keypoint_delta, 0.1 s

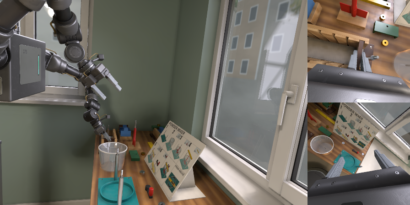R -173 117 854, 66 70 26, 72 -50 -48, 90. L -259 503 1323, 59 79 16, 26 0 -97, 11. Base. Camera 580, 2 16 99, 100 -10 0

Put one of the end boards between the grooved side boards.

R500500500 L500500500503500491498500510
